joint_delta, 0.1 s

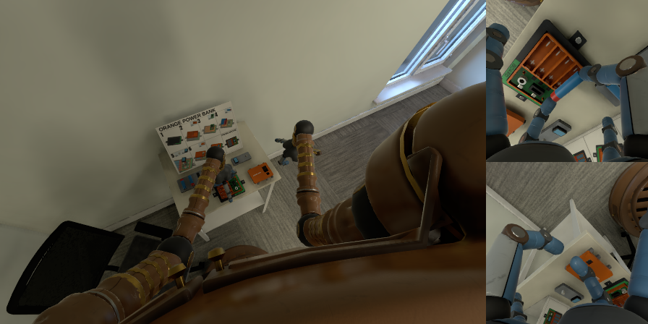R joints 69 4 -44 93 3 -95 -120, 507 -467 109, 0 0 -100, -9 100 0, 22, tips 0 -20 162, 143 0 160, 0 21 162, -146 0 158. L joints -36 17 2 67 -1 -84 -51, 558 -85 52, 0 0 -100, -9 100 0, 61, tips 0 40 173, 116 0 177, 0 -40 173, -118 0 176. Torso joints 660. Base. Camera 97 -27 1086, 45 -18 -87, -37 -93 0

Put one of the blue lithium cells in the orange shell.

Rt500500500i502500498m500499500r500500500 L500502500484500513505485t500495499i500500500m500506498r500500500 B500500500
